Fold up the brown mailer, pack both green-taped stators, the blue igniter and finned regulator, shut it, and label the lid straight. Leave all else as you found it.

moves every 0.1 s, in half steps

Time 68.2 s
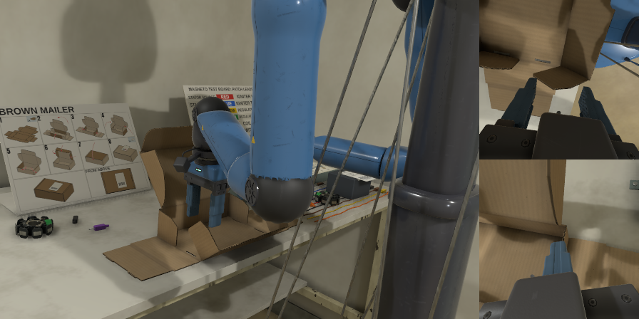C514 R509599547437573527539500592000e610548484 L489595481500600501573501432062e519550409

L489534509
L480510521
L475500527
L474498530
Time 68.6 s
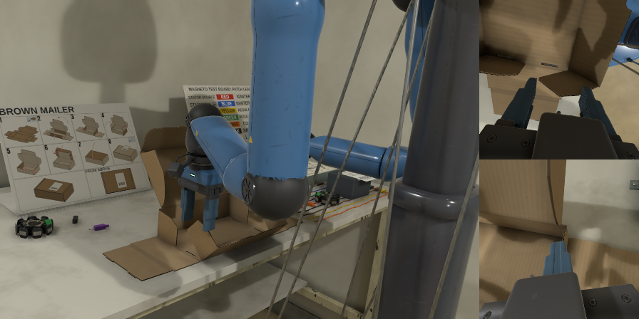C514 R509599547437573527539500592000e610548484 L485598485500600500573500432062e518551413

L470504532
L468508534
L470514532
L472516530
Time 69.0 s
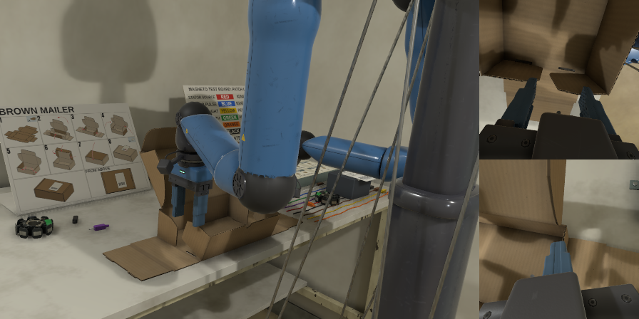C514 R509599547437573527539500592000e610548484 L479599491500600500573500431062e515551420

L475518525
L479518523
L486516516
L493514509
